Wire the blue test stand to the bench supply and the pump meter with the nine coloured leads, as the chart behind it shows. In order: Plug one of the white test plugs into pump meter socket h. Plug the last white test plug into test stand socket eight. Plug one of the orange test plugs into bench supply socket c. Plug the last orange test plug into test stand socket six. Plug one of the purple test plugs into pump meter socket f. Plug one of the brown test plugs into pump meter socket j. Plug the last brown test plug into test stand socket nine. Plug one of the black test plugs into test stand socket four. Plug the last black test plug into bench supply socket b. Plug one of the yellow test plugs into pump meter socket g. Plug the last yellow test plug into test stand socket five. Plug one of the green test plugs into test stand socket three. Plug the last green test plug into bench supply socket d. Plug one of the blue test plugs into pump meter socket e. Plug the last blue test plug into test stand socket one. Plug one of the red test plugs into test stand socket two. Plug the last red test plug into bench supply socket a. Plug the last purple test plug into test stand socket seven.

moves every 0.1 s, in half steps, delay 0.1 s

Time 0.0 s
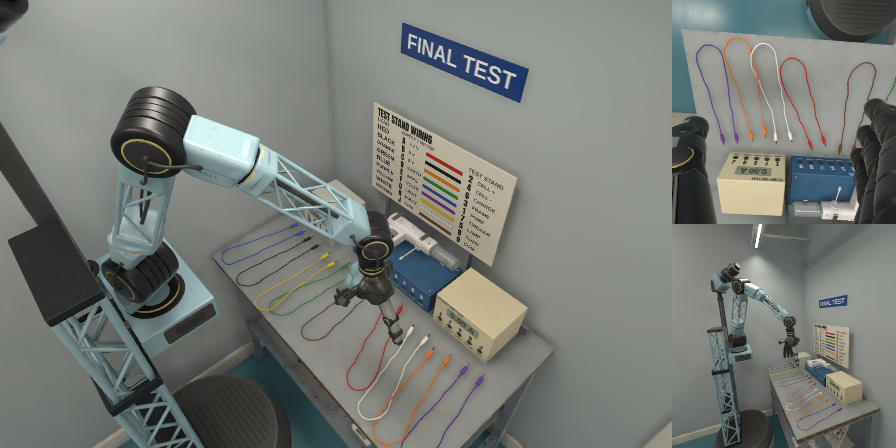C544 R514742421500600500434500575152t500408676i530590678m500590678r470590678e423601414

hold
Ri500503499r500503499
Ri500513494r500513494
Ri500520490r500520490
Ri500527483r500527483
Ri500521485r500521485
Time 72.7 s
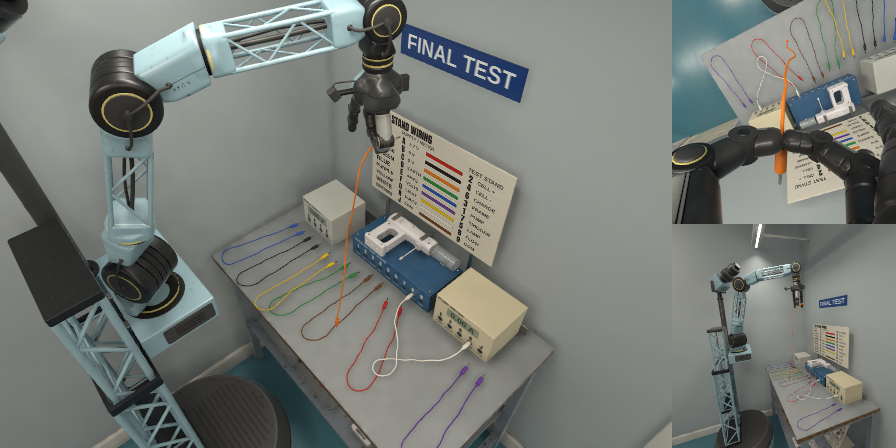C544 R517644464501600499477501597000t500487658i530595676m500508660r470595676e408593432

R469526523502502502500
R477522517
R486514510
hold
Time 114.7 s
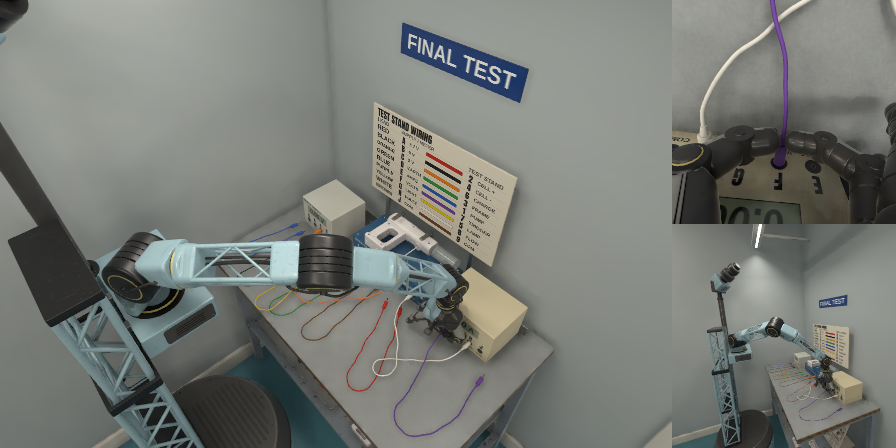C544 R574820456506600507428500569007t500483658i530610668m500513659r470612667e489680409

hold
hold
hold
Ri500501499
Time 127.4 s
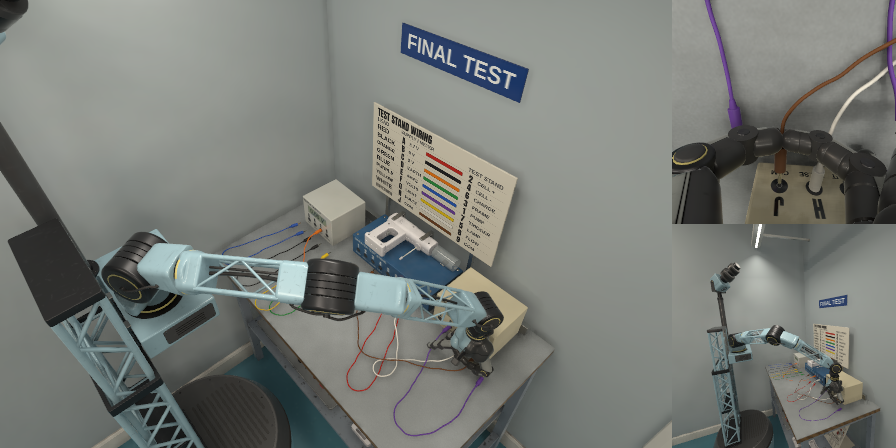C544 R589823429502600501432500573000t500487659i530616664m500507661r470596676e491695405

R506506506
R506504506
R506504506
R506502506
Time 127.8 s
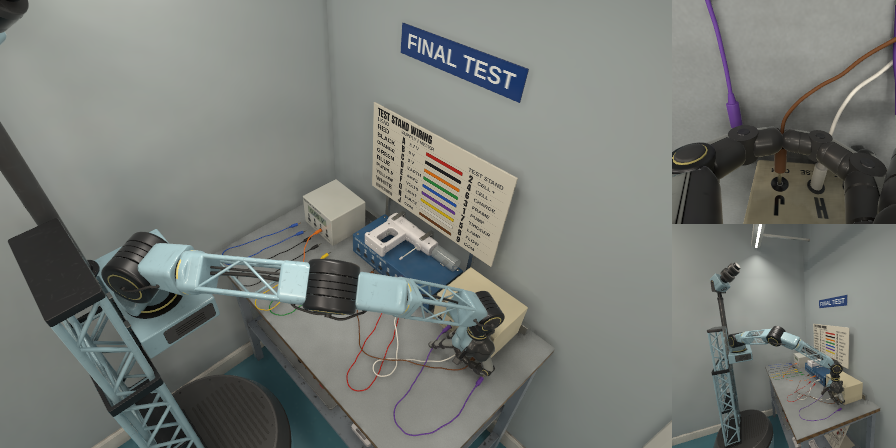C544 R591824431502600501432500573000t500487659i530616664m500507661r470596676e492697406

R504498506
R502490506
R502486506
R502486508
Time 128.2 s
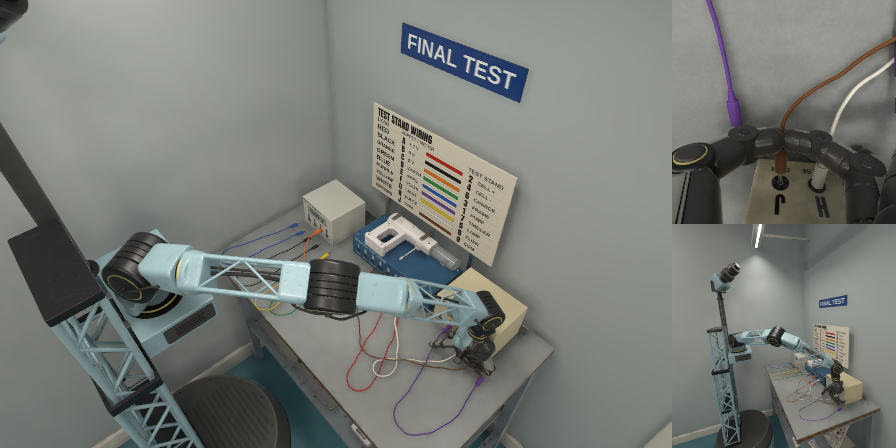C544 R591823431502600501432500573000t500487659i530616664m500507661r470596676e492697407

R502488508
R502488508
hold
R502494506500500500500
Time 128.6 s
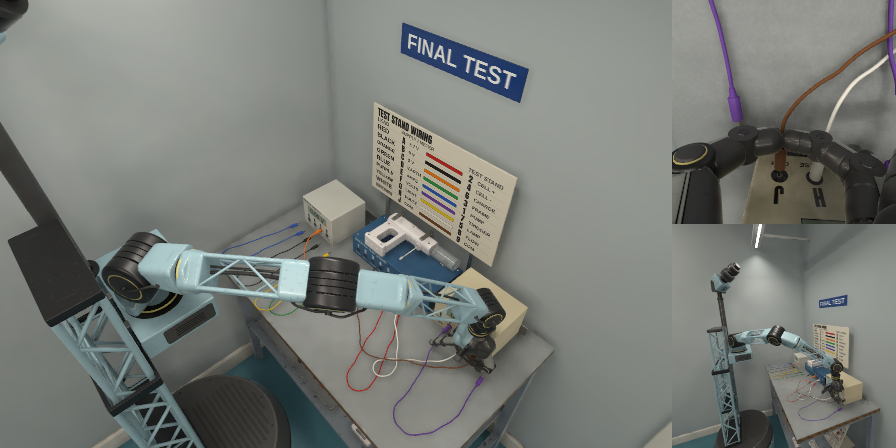C544 R591821431502600501432500573000t500487659i530616664m500507661r470596676e492695407

Rm500495497
Rt500504498
hold
R504498504502494498500e498506490
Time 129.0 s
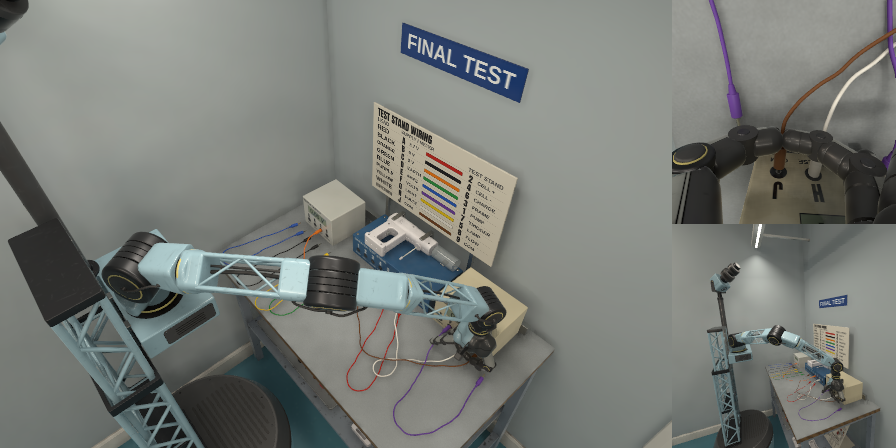C544 R591821432502600501432500574000t500487659i530616664m500508661r470596676e492695407

R506498506504488496500
R508500506504484496500
R508498508504484494500
R510500510506484494500
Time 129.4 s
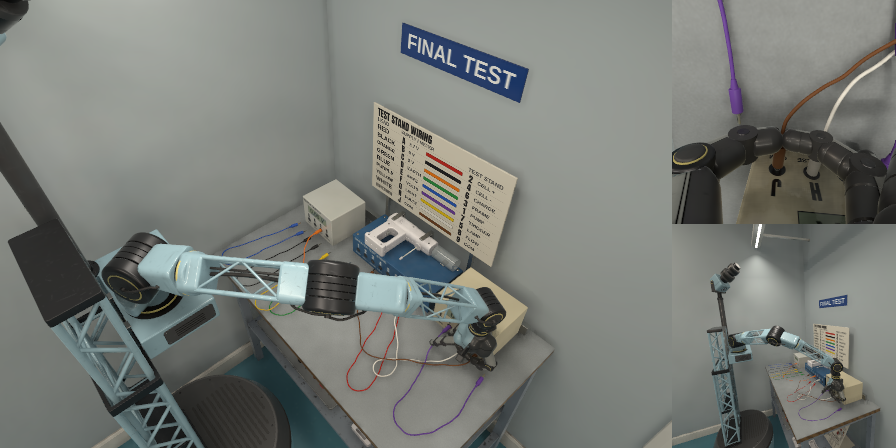C544 R592821432503600503427500569000t500487659i530616664m500508661r470596676e491696405

R510498508506484496500
R510500510504488498500t500504498
R512500514
R500500502500500500500
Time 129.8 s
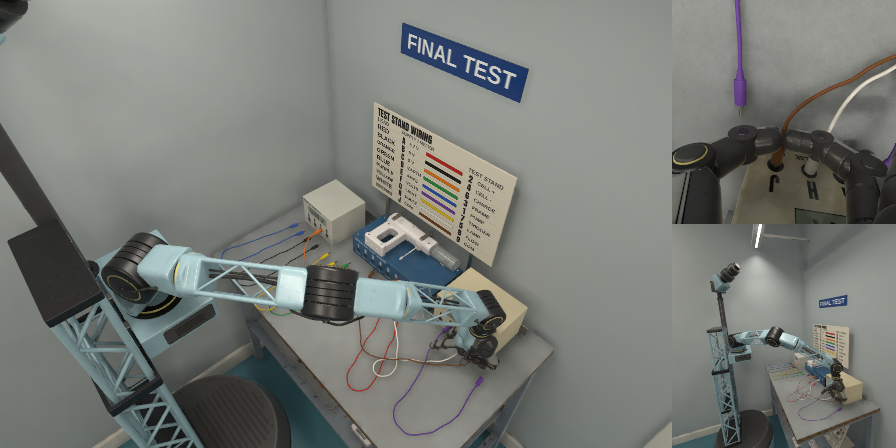C544 R593821432505600506421500561000t500487660i530616664m500509661r470596676e491697403

R498500502500500500500
hold
hold
R500500502t500503498
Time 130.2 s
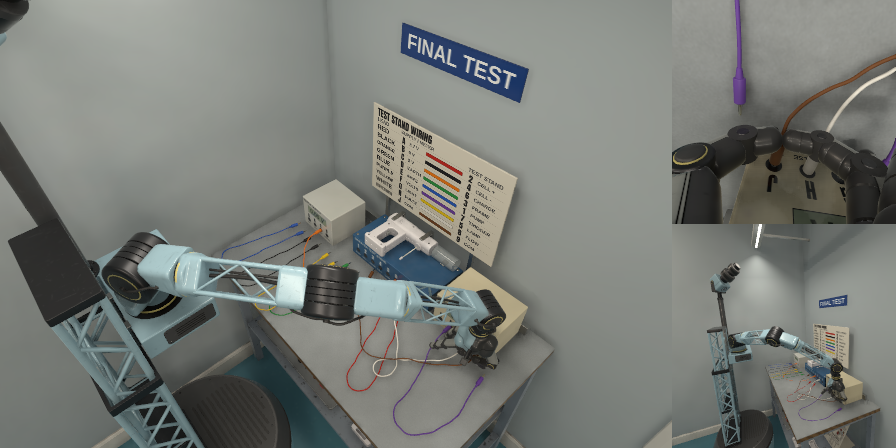C544 R593821433505600506421500561000t500486660i530616664m500508661r470596676e491697403

R500500500
hold
R502500502502500498500
R504498504502502498500
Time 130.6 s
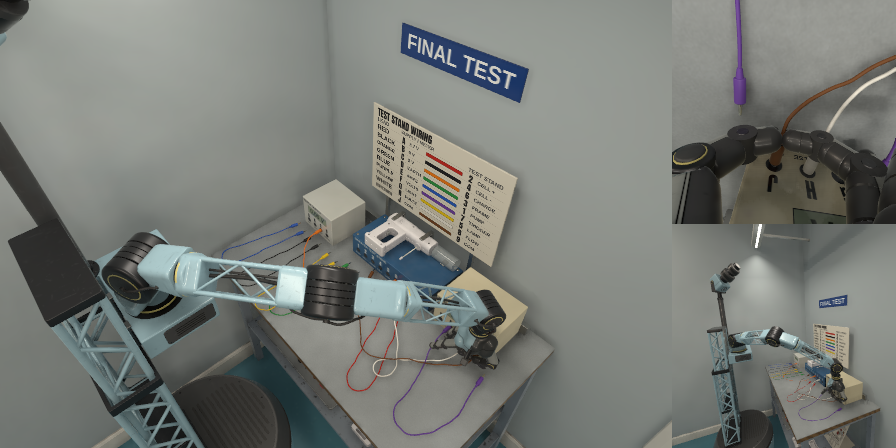C544 R593821433505600506421500561000t500486660i530616664m500508661r470596676e491697403

R506498506502504500500
R508498508500504500500
R508498512500504500500
R510498514500504500500
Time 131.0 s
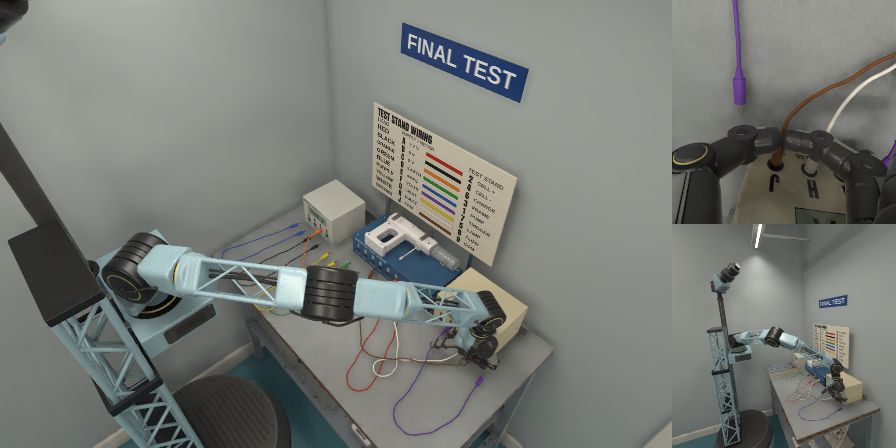C544 R593821433506600507422500563000t500486660i530616664m500508661r470596676e491697403

R512500514
R512500512
R510498512502500498500
R512498514t500502499
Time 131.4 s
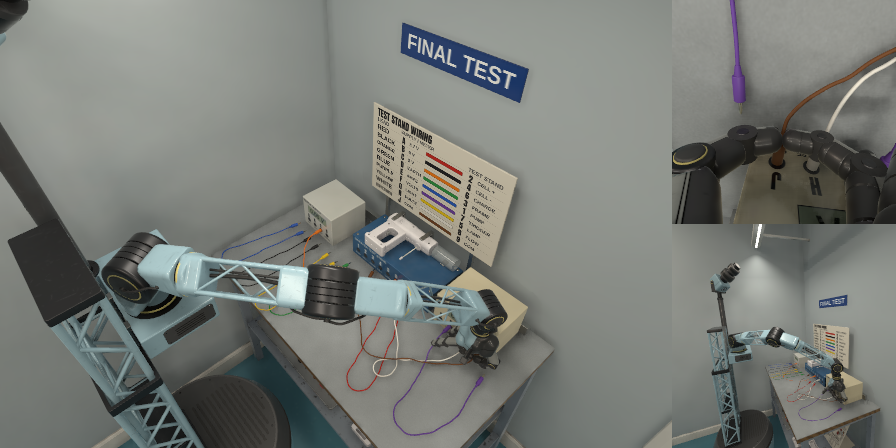C544 R594821433505600507424500565000t500486660i530616664m500508661r470596676e491698404

R498500500500500500500
R496500500
hold
R500500502
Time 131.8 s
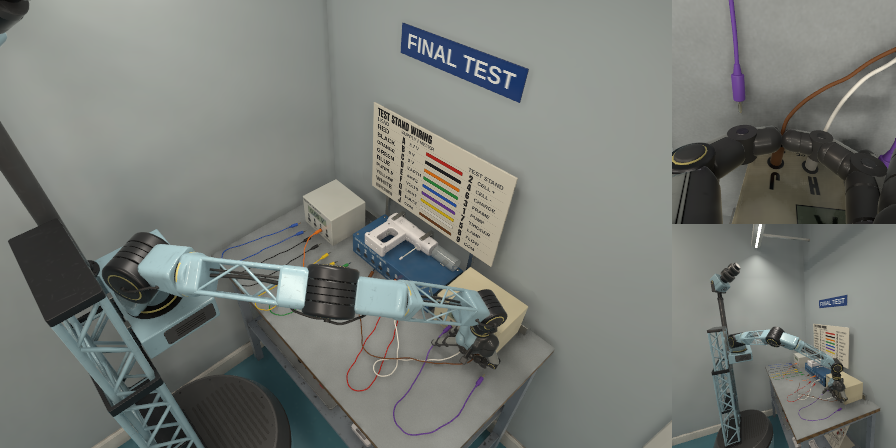C544 R594821434506600507424500565000t500486660i530616664m500508661r470596676e491698404

R500500500
hold
R500498498500500498500t500495501m500504503
Rt500494502
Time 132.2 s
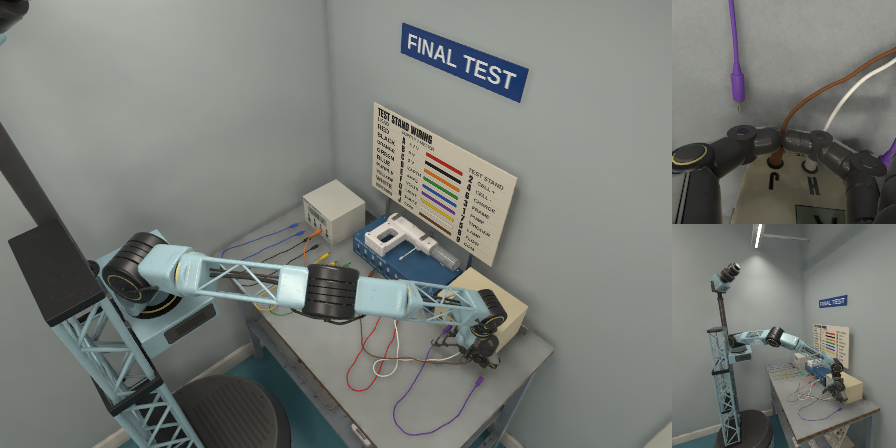C544 R594821434505600507424500565000t500486660i530616664m500508661r470596676e491698404

Rt500492504
R500500502t500492504m500505502
R500500502t500492504m500505502
Rt500493503m500505502
